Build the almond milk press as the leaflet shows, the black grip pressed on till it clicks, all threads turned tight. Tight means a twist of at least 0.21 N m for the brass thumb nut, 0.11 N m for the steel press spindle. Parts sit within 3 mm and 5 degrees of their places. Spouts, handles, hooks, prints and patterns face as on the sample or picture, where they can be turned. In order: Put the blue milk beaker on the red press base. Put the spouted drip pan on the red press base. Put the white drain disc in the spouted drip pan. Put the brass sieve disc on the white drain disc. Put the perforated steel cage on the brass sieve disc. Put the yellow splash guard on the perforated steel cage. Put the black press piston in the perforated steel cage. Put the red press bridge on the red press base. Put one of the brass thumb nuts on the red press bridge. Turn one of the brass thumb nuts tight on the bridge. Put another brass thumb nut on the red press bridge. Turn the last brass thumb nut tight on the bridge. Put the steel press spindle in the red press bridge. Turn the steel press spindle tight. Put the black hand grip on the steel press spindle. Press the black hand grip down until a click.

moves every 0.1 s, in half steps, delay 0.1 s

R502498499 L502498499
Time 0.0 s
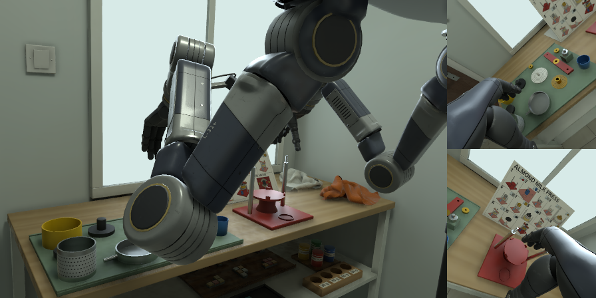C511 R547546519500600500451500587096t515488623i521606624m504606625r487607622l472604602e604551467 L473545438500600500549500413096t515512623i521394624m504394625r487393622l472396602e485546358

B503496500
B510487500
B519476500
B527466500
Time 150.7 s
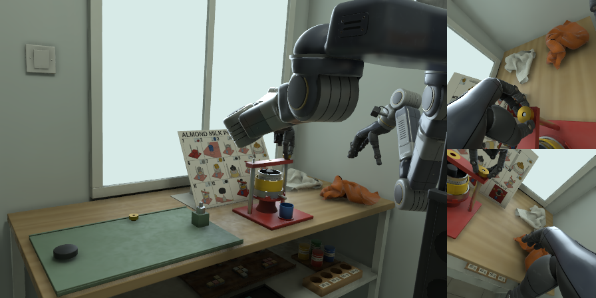C511 R625561557500600500450500587096t515488623i521606624m504606625r487607622l472604602e640574497 L559564573500600500456500410018t520470624i525434625m505439624r490458556l478458551e515529481

hold
Lt490475490
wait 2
Lt494487496i498509498m501504498
Lt501500500i500501500m500501500
Lt500501500i500499500m500499500
Lt499502500i500498500m500497500
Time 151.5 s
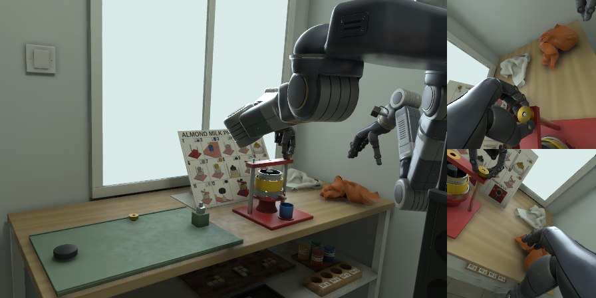C511 R625561557500600500450500587096t515488623i521606624m504606625r487607622l472604602e640574497 L559564573500600501452501412020t521471624i525433626m505439624r490457556l478458551e515529481

Lt499503500i500497500m500495500
L508498494t498508500i500493500m501490500r500501502l500501501
Lt496510500i499492500m501487500r500503503l500500503
Lm501490500r500502506l500501504
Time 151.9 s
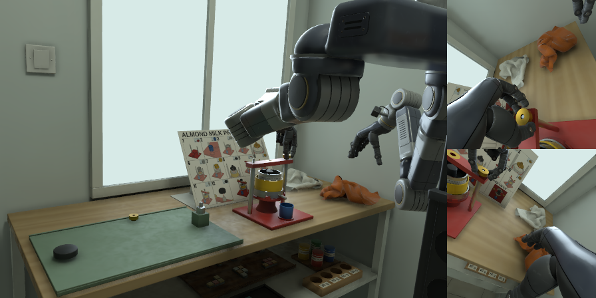C511 R625561557500600500451500587096t515488623i521606624m504606625r487607622l472604602e640574497 L561564573500600501451501413029t520475624i525429626m505433625r490458556l478458551e515529481

Lt497504500m501496500r500501504
Lt498501500r500500503l501502505
Lr500500502l501502503
Lm500500501r500500502l501501503
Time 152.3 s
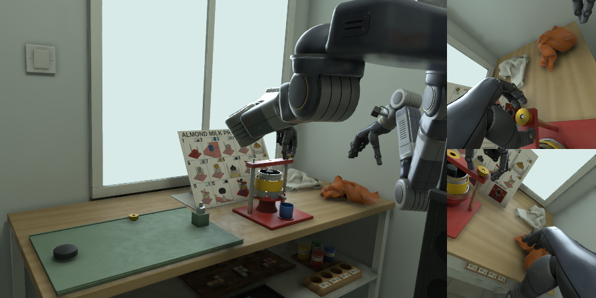C511 R625561557500600500450500587096t515488623i521606624m504606625r487607622l472604602e640574497 L560564573500600500451500413045t516483624i524423626m506424625r490460562l478460557e515529481

Lr500500502
L498496496r500500502
Lr500500502l500500501
hold
L499496498
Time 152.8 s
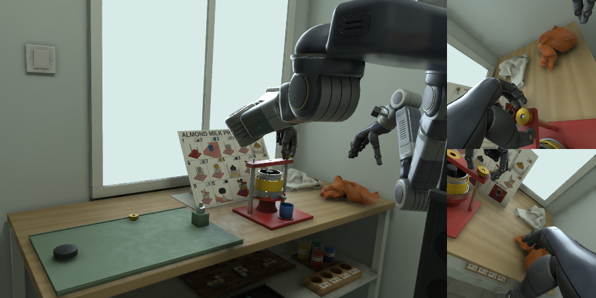C511 R625561557500600500450500587096t515488623i521606624m504606625r487607622l472604602e640574497 L560564573500600500451500413045t516483624i524423626m506423626r490460566l479461560e515529481

L499492498e497488503
L500488496
L498484496
L498488496
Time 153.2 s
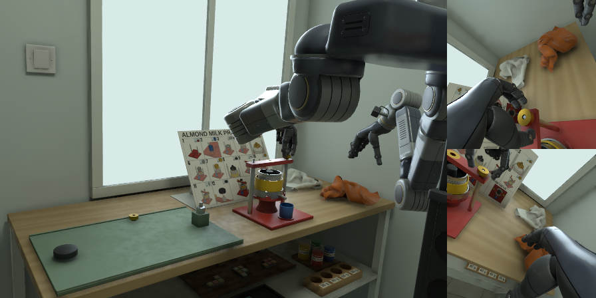C511 R625561557500600500450500587096t515488623i521606624m504606625r487607622l472604602e640574497 L560562573500600500451500413045t516483624i524423626m506423626r490460566l479461560e514527482

L501494497
L501498497
hold
hold
Le496490502
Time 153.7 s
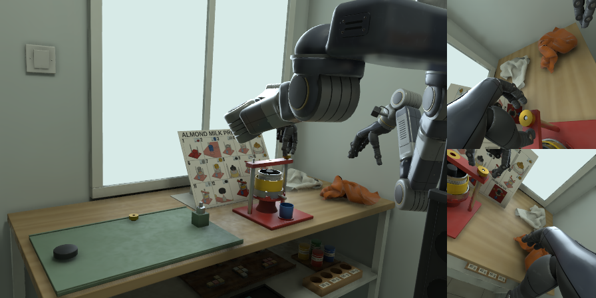C511 R625561557500600500450500587096t515488623i521606624m504606625r487607622l472604602e640574497 L561561573500600500451500413045t516483624i524423626m506423626r490460566l479461560e515527482

Le487476501
Le484464503
Le484460503
Le486458502
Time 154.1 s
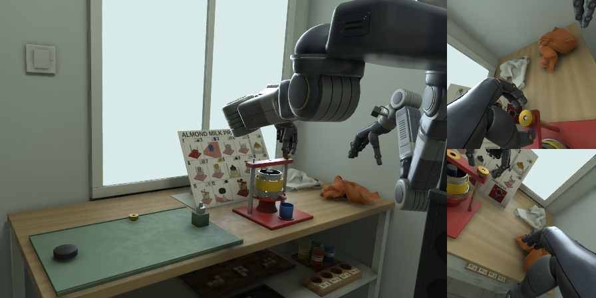C511 R625561557500600500450500587096t515488623i521606624m504606625r487607622l472604602e640574497 L561561573500600500451500413045t515483624i524423626m506423626r490460566l479461560e511520482

Le491458504
Le492458501
Le494456501
L498496496e500464504
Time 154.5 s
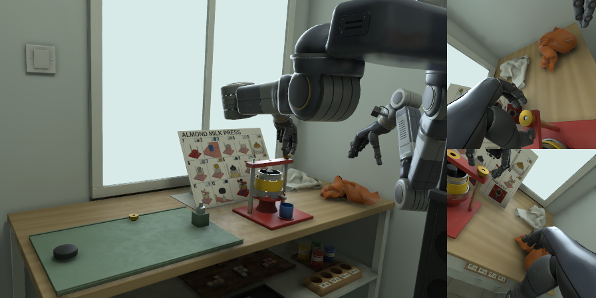C511 R625561557500600500450500587096t515488623i521606624m504606625r487607622l472604602e640574497 L560561573500600500451500413045t515483624i524423626m506423626r490460566l479461560e509510482

Le500484500
hold
hold
L485492491500496500500
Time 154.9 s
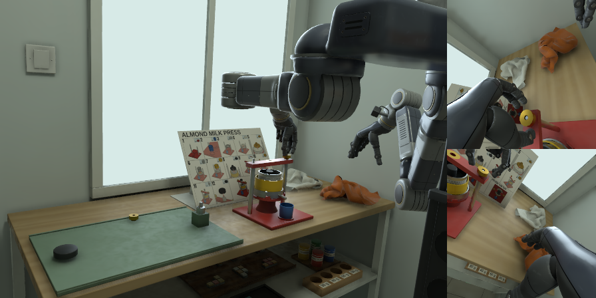C511 R625561557500600500450500587096t515488623i521606624m504606625r487607622l472604602e640574497 L560561573500600500451500413045t515483624i524423626m506423626r490460566l479461560e509507482

L469486485500490500500
L448484477500482500500
L432486469500474500500e447478464
L414492463500468500500e442474458
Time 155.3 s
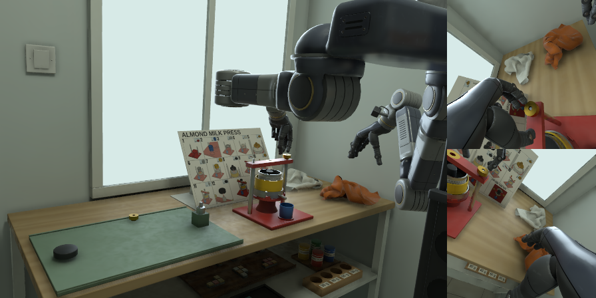C511 R625561557500600500450500587096t515488623i521606624m504606625r487607622l472604602e640574497 L552559569500600500461500408045t515483624i524423626m506423626r490460566l479461560e500504477

L404500459500464500500e442478451
L401506458500464500500e445486450
L401512458500464500500e452488451
L404522459500464500500e456496449
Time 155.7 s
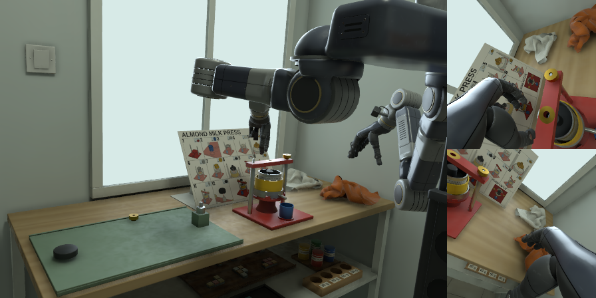C511 R625560557500600500450500587096t515488623i521606624m504606625r487607622l472604602e640574497 L531559561500600501487501401045t515483624i524423626m506423626r490460566l479461560e487500465

L406528460500464500500e462504453
L408534459499464498500e467504455
L406538460498464501500e473506459
L407538462498466501500e477510462
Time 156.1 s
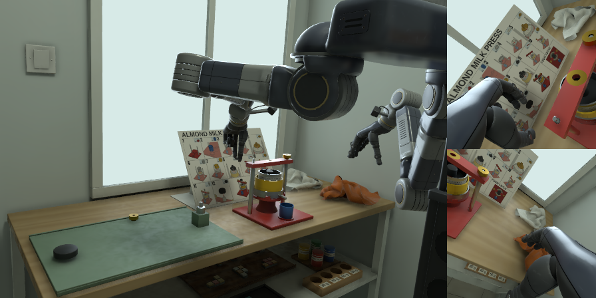C511 R625561557500600500450500587096t515488623i521606624m504606625r487607622l472604602e640574496 L513565553501600501511501401045t515483624i524423626m506423626r490460566l479461560e481500457

L409538461500466500500e479510461
Re500500500 L409538461500464500500
L409538461500464500500
L407538462501464502500
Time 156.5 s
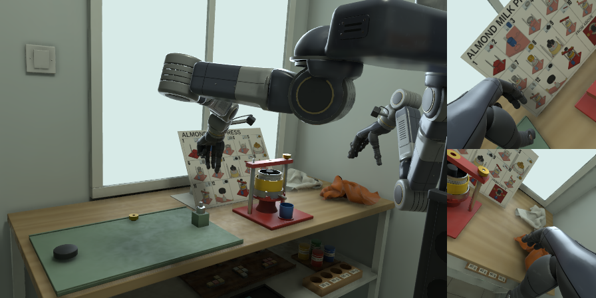C511 R625560557500600500450500587096t515488623i521606624m504606625r487607622l472604602e640574497 L489575544501600501541500409045t515483624i524423626m506423626r490460566l479461560e475503446

L408542459499464503500
L409540461498466501500e491520475
L407538462500466500500e494518481
L407538462500464500500e496520486
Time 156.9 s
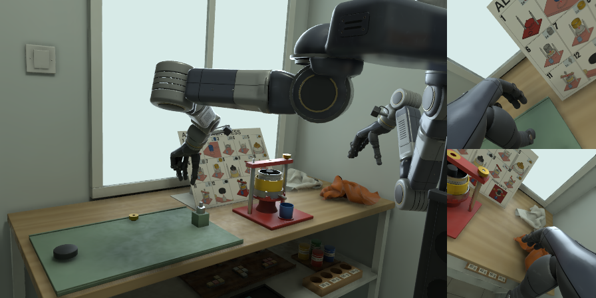C511 R625560557500600500450500587096t515488623i521606624m504606625r487607622l472604602e640574497 L469584536501600500564500423045t515483624i524423626m506423626r490460566l479461560e473508440

L409538461500464500500
L409538461501466502500
L412538462501466502500e502528499
L421538465500468500500e504524505
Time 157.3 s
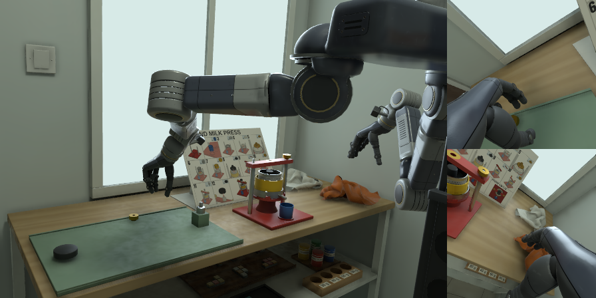C511 R625561557500600500450500587096t515488623i521606624m504606625r487607622l472604602e640574497 L448593527500600501582500443045t515483624i524423626m506423626r490460566l479461560e472514437

L435536472500474500500e507526510
L452534480499482503500
L468528486499488503500
L488516492
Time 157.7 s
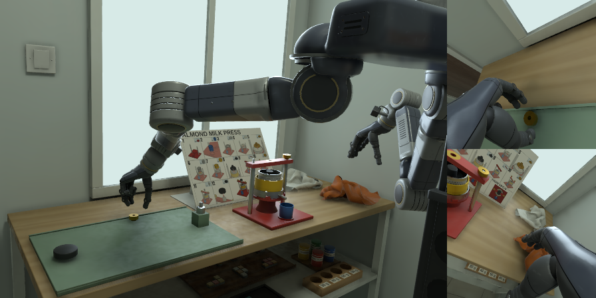C511 R625560557500600500450500587096t515488623i521606624m504606625r487607622l472604602e640574497 L435600522500600500590500457045t515483624i524423626m506423626r490460566l479461560e473518439

hold
L502498499
hold
L502502499
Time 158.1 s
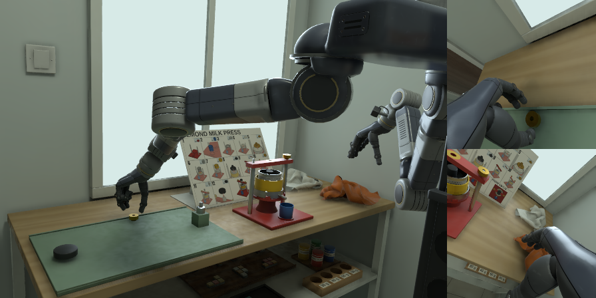C511 R625560557500600500450500587096t515488623i521606624m504606625r487607622l472604602e640574497 L433603521500600500591500460045t515483624i524423626m506423626r490460566l479461560e474519439

L504514498
L504526500
L503528501
L503524501
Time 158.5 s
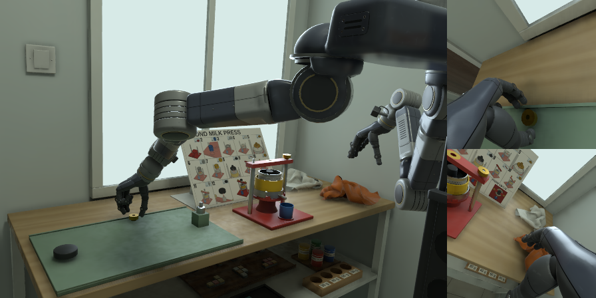C511 R625560557500600500450500587096t515488623i521606624m504606625r487607622l472604602e640574497 L434608522500600500591500459045t515483624i524423626m506423626r490460566l479461560e475523441

L502512499
hold
hold
Lt500495501i499506500m500505500
hold
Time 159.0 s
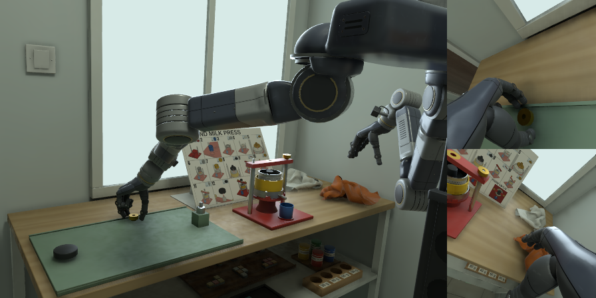C511 R625560557500600500450500587096t515488623i521606624m504606625r487607622l472604602e640574497 L434609522500600500591500459043t516482624i524425626m506424625r490460566l479461560e476524441

Li500506500m500505500
Lt499495500i500502500m500505500
L503500497t499494500m500505500
Lt500494499m500505500
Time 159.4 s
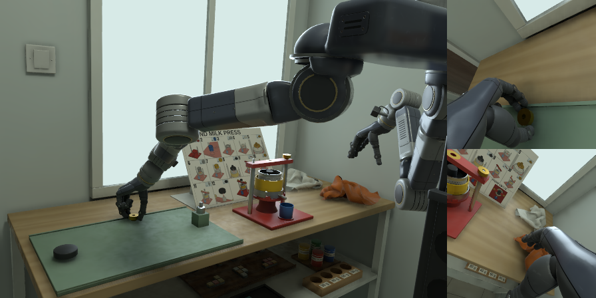C511 R625561557500600500450500587096t515488623i521606624m504606625r487607622l472604602e640574497 L434609522500600500591500460031t515475625i524428626m506432625r490460566l479461560e476524441

Lt500494499m500505500
Lt500494500m500505500
Lt500498499i500505499m500501499
Lt500493498i499508498m500503498r500499498l500500498
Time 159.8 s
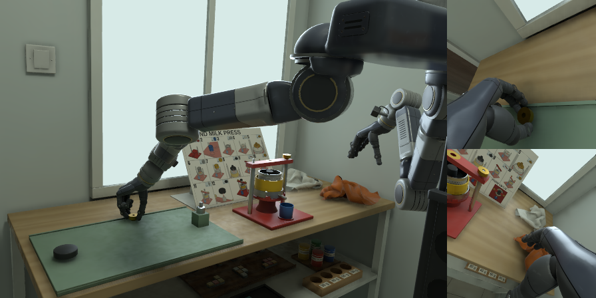C511 R625560557500600500450500587096t515488623i521606624m504606625r487607622l472604602e640574497 L434609522500600500591500460026t515472625i524427626m506434626r490460566l479461560e476524441

Lt501487496i499510498m500506497r500500497
Lm500507497l501500497
L508492499500498500500i499510498m500508497r500500497
L518482501m500509497r500500497l501499497
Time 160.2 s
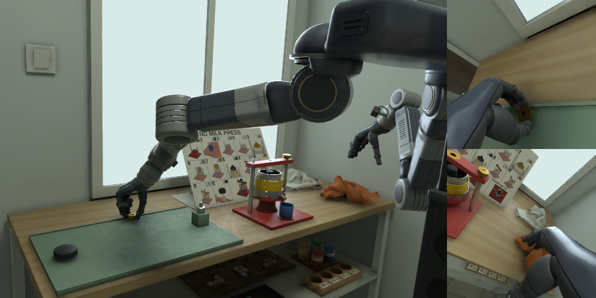C511 R624561557500600500450500587096t515488623i521606624m504606625r487607622l472604602e640574497 L434609522500600500592501460022t516468624i524429626m506433625r491460562l479461557e475524441

L533468505500496500500r500500497e495476504
L547456512500492500500t499493498i499504499m500506498r500500497l500500498e497468508
L564450518500492500500t499491498r500500497l500500498e499470513
L577448521500490500500t500490497m500506498l500500498e503470521
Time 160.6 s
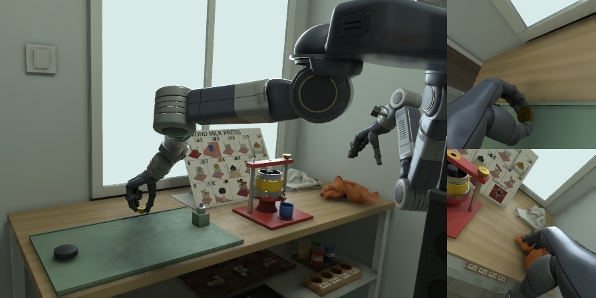C511 R625560557500600500450500587096t515488623i521606624m504606625r487607622l472604602e640574497 L444601524500600501593501464022t515470624i524432625m506435625r491460559l479460554e474518442

L584446522500488500500t501488496i499504499m500507497r499499498l500499498e507472532
L589446524499488498500t501487496e512474538
L589446524499488498500i499505499m499508497l500499499e516476541
L591448524500488500500r500498499l500499499e520478546
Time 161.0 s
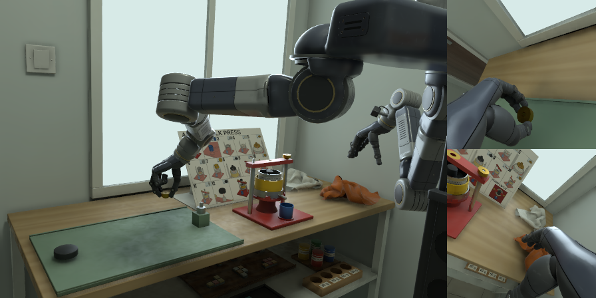C511 R625561557500600500450500587096t515488623i521606624m504606625r487607622l472604602e640574498 L463589530500600501596500473021t515470624i523432625m506435625r490459557l479459552e476511449

Re501498497 L590448522500488500500e524480546
L588446523500488500500e528480549
L588448523499488498500e535478555
L590450522499488498500
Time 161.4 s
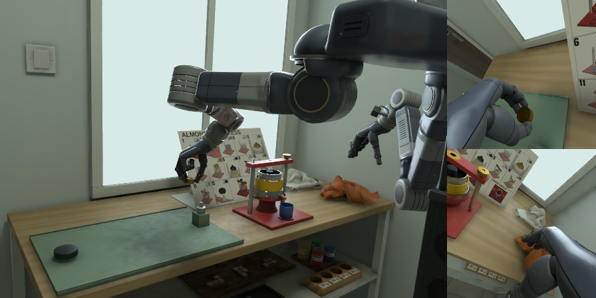C511 R625561557500600500450500587096t515488623i521606624m504606625r487607622l472604602e640574497 L483578535500600501598500482021t515470624i523432625m506435625r490458556l478459551e482506459

L588448523500488500500
L588450523500488500500
L588446523500488500500e555478557
L588446523500488500500
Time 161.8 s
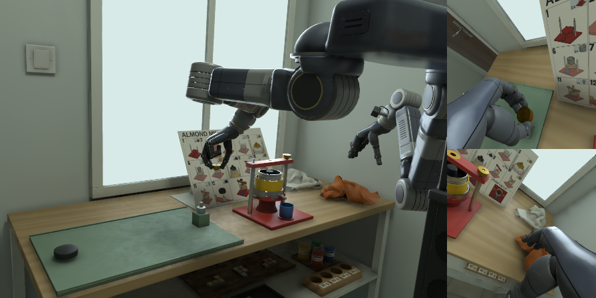C511 R625561557500600500450500587096t515488623i521606624m504606625r487607622l472604602e640574497 L502567541500600501600501492021t515470624i523432625m506435625r490458556l478459551e492502470

L587448523500488500500
L583452520499488498500
L575462517499490498500e564486542
L561476515500492500500
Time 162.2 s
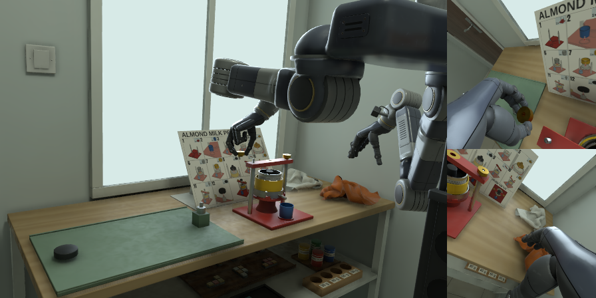C511 R625561557500600500450500587096t515488623i521606624m504606625r487607622l472604602e640574497 L521556546500600500600500501021t515470624i523432625m506435625r490458556l478459551e506499481

L543492509500494500500t500488497i500505499
L524508505
L509510500
L503504497
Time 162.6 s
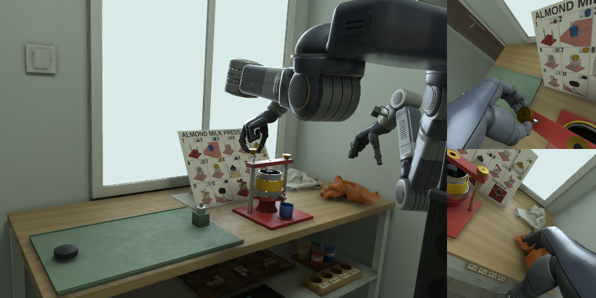C511 R625561557500600500450500587096t515488623i521606624m504606625r487607622l472604602e640574497 L527557548500600500600500503021t515470624i524432625m506435625r490458556l478459551e512500484

hold
hold
hold
L503508497501500502500
L505518498
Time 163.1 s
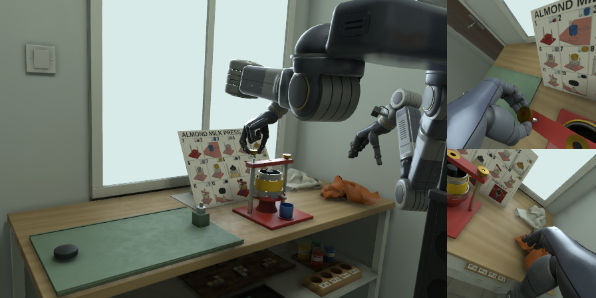C511 R625561557500600500450500587096t515488623i521606624m504606625r487607622l472604602e640574497 L527557548500600500600500503021t515470624i524432625m506435625r490458556l478459551e512500484

L505520498503500501500
L501514497t500490497i499503499m500506497
L498508496t499492498m500505498r500499499
hold
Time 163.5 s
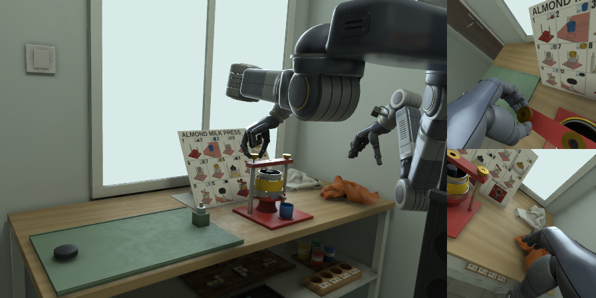C511 R625561557500600500450500587096t515488623i521606624m504606625r487607622l472604602e640574497 L528561548499600502600501504021t515470624i524432625m506436624r490458556l478459551e512502484

Lt500489497m500506498
Lt500488496i500504499
L498502496t500487496m500507498
L498498496
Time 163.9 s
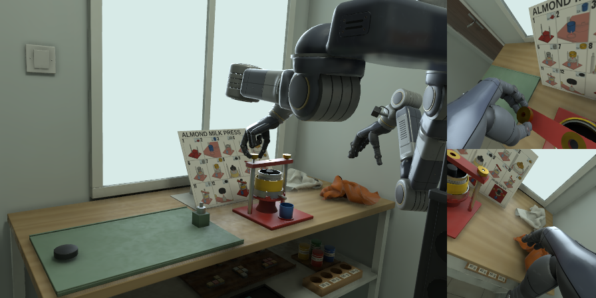C511 R625561557500600500450500587096t515488623i521606624m504606625r487607622l472604602e640574497 L528561548499600502600501503021t515470624i524433625m506435624r490457556l478459551e512502484

L498494496
L498492496t500490498i499503500m500506498
L499488498t501492498i499502500
hold
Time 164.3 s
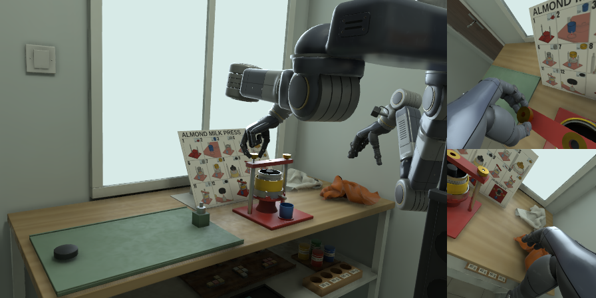C511 R625561557500600500450500587096t515488623i521606624m504606625r487607622l472604602e640574497 L528560548499600501600501503022t514470624i524432625m506435625r490457556l478459551e512502484

hold
L500498496
hold
hold
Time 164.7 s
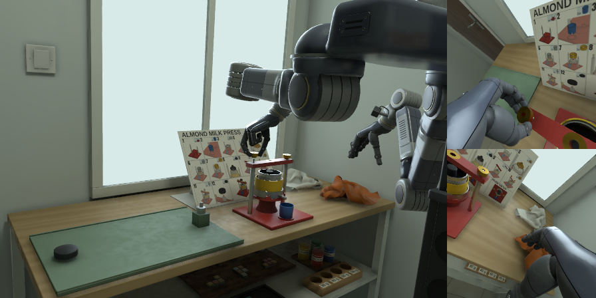C511 R625561557500600500450500587096t515488623i521606624m504606625r487607622l472604602e640574497 L528559548499600501600501503022t515470624i523432625m506435625r490457556l478459551e512502484

L498502496
L499504498502500499500
L499506498
L497506499
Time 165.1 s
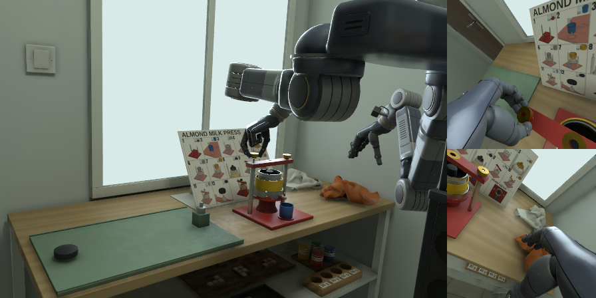C511 R625561557500600500450500587096t515488623i521606624m504606625r487607622l472604602e640574497 L528560548499600502600501503022t515470624i523432625m506435625r490457556l478459551e512502484

L497504497
hold
L499500494
L499498494
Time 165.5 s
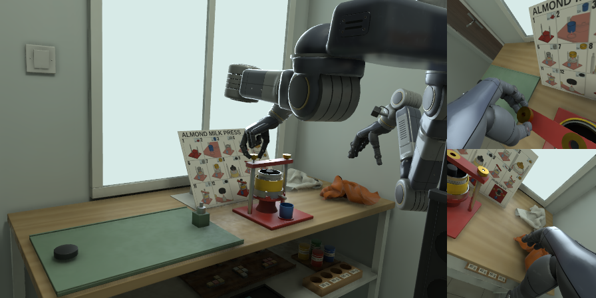C511 R625561557500600500450500587096t515488623i521606624m504606625r487607622l472604602e640574497 L528561548499600502600501503022t515470624i523432625m506435625r490457556l478459551e512503484

L502498495
hold
L504498498
L504498500
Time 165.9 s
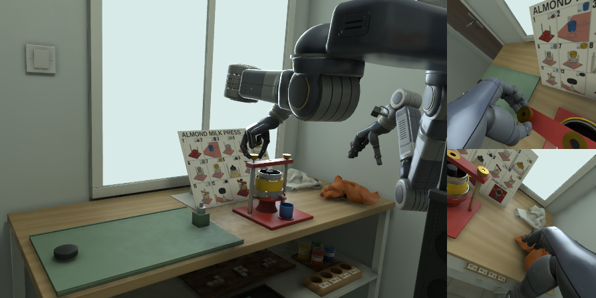C511 R625561557500600500450500587096t515488623i521606624m504606625r487607622l472604602e640574497 L528561548499600502600501504022t515470624i523432625m506435625r490457556l478459551e512503484

L503498501
L501498502t500491498i500504499
L498498501t500489497i500505499m500507497e503494501
L497498499t501488497m500508497
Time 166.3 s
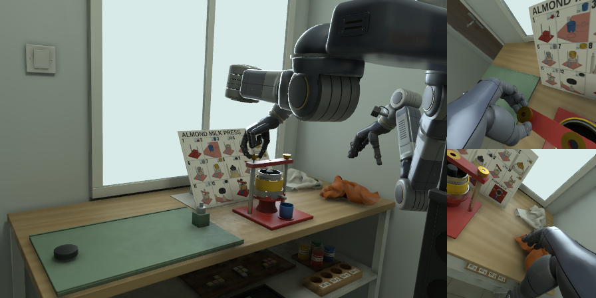C511 R625561557500600500450500587096t515488623i521606624m504606625r487607622l472604602e640574497 L528561548499600502600501504021t514470624i524432625m506435625r490457556l478459551e512502484

L498500496
L500502496
L500502496t501492498i499502499m501506498
hold
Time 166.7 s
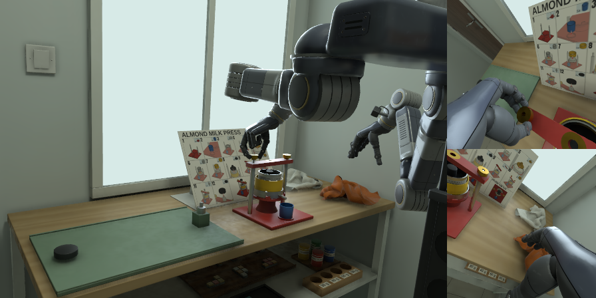C511 R625561557500600500450500587096t515488623i521606624m504606625r487607622l472604602e640574497 L528561548499600502600501503021t514470624i524432625m506435625r490457556l478459551e512502484

Lm500506498
hold
hold
hold
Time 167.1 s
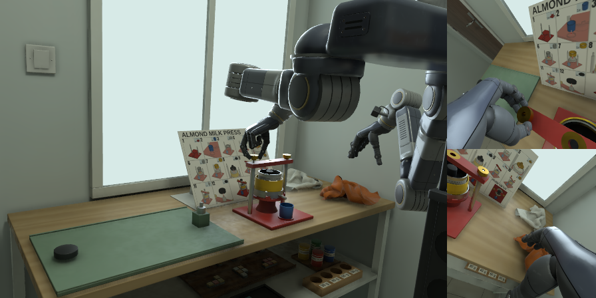C511 R625561557500600500450500587096t515488623i521606624m504606625r487607622l472604602e640574497 L528561548499600502600501503022t515470624i523432625m506435625r490457556l478459551e512502484

hold
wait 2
L502504499
L501508497500504500500
L501506497500528500500
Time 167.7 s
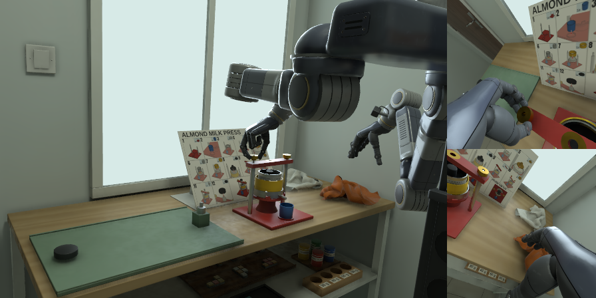C511 R625561557500600500450500587096t515488623i521606624m504606625r487607622l472604602e640574497 L528562548499600502600501503022t515470624i523432625m506435625r490457556l478459551e512503484

L499502498502556499500t500490497i500504499m500507497
L499498498502578499500t501489497i500505499m500508497e435480461
L497498499502594499500t501488497
L497498499500602500500m500508497e420486437
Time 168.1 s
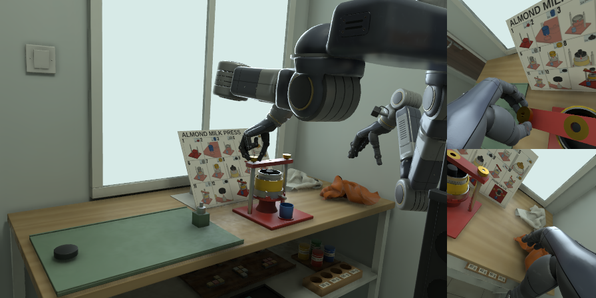C511 R625560557500600500450500587096t515488623i521606624m504606625r487607622l472604602e640574497 L528563548500600502591501458021t514470624i524432625m506435625r490457556l478459551e498500476

L499498498500602500500
L499500498501602497500t501488497i500503500m500507498e432500429
L499500498501600497500t501491498i500501500m500505498
L499498498502588499500i500502500m500506498e460504448
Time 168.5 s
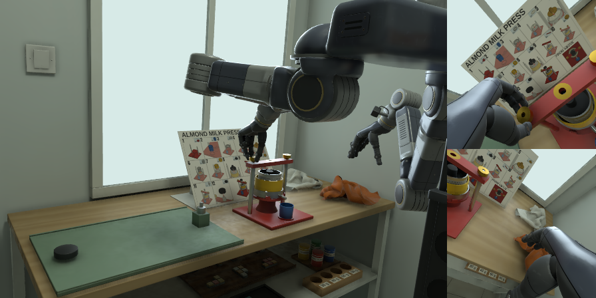C511 R625561557500600500450500587096t515488623i521606624m504606625r487607622l472604602e640574497 L527563548502600501536500407021t515470624i524432625m506435625r490457556l478459551e484500461

L500498500502576499500t500492498m500505498
L500498500502572499500m500506498
L500498500502570499500
L500500500500570500500e500544500
